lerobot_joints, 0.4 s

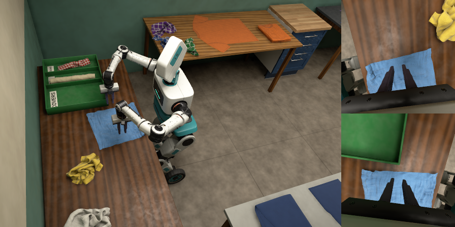R joints 104 37 -95 99 102 -92 -27, 458 -154 105, 0 0 -100, -100 1 0, 29. L joints 111 36 -101 104 106 -87 -24, 436 141 108, 0 0 -100, 100 -1 0, 29. Torso joints 264. Base. Camera 686 1254 1606, -31 -59 -74, -93 34 12
{"right_j1.pos": 104.2, "right_j2.pos": 36.6, "right_j3.pos": -94.9, "right_j4.pos": 99.3, "right_j5.pos": 102.1, "right_j6.pos": -92.0, "right_j7.pos": -26.9, "right_grip.pos": 23, "left_j1.pos": 110.6, "left_j2.pos": 35.9, "left_j3.pos": -101.5, "left_j4.pos": 104.0, "left_j5.pos": 106.4, "left_j6.pos": -87.1, "left_j7.pos": -24.5, "left_grip.pos": 23, "t1.pos": 263.5, "forward.pos": 0.0, "left.pos": 0.0, "turn_left.pos": 0.0}

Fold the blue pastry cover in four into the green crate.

{"right_j1.pos": 101.2, "right_j2.pos": 37.2, "right_j3.pos": -95.8, "right_j4.pos": 100.8, "right_j5.pos": 99.0, "right_j6.pos": -89.4, "right_j7.pos": -29.3, "right_grip.pos": 23, "left_j1.pos": 108.0, "left_j2.pos": 36.6, "left_j3.pos": -103.0, "left_j4.pos": 106.5, "left_j5.pos": 103.3, "left_j6.pos": -84.3, "left_j7.pos": -19.8, "left_grip.pos": 23, "t1.pos": 263.5, "forward.pos": 0.1, "left.pos": 0.0, "turn_left.pos": 0.0}
